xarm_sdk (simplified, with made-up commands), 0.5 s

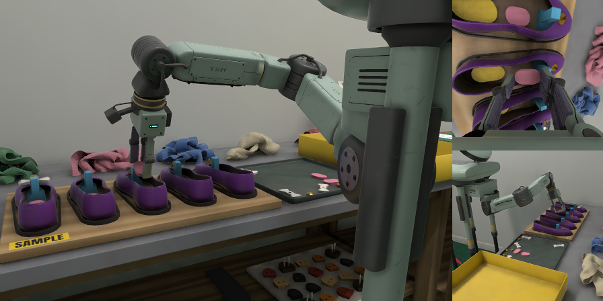R 645 262 934, 39 0 -92, 92 1 39, 48. Base. Camera -140 474 1131, 86 -46 -21, -47 -88 1
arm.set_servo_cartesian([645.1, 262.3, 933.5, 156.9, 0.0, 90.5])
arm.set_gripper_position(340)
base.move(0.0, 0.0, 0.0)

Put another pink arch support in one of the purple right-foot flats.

arm.set_servo_cartesian([644.6, 261.2, 907.1, 156.9, 0.1, 90.5])
arm.set_gripper_position(314)
